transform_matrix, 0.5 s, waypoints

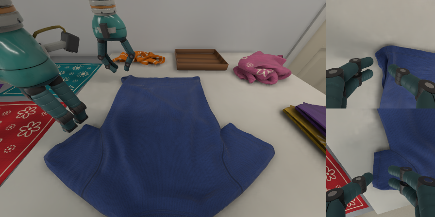R 336 191 875, 2 8 -100, -42 -90 -8, 24, tips 0 -21 146, 12 20 147, -12 20 147. L 582 151 861, 5 2 -100, -1 -100 -2, 24, tips 0 21 146, 12 -20 147, -12 -20 147. Base. Head 0 45. Camera 189 0 1046, 71 0 -71, 0 -100 0
right matrix: 0.907 -0.420 0.020 0.336 -0.420 -0.904 0.077 0.191 -0.014 -0.078 -0.997 0.875; gripper: 0.024; thumb: 0.000 -0.021 0.146; index: 0.012 0.020 0.147; middle: -0.012 0.020 0.147
left matrix: 0.999 -0.005 0.054 0.582 -0.006 -1.000 0.017 0.151 0.054 -0.017 -0.998 0.861; gripper: 0.024; thumb: 0.000 0.021 0.146; index: 0.012 -0.020 0.147; middle: -0.012 -0.020 0.147
base: 0.000 0.000 0.000
head: 0.001 0.787

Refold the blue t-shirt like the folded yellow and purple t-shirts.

right matrix: 0.889 -0.458 0.003 0.315 -0.457 -0.887 0.068 0.215 -0.029 -0.062 -0.998 0.864; gripper: 0.023
left matrix: 0.999 -0.005 0.053 0.581 -0.006 -1.000 0.016 0.148 0.053 -0.017 -0.998 0.863; gripper: 0.023; thumb: 0.000 0.020 0.145
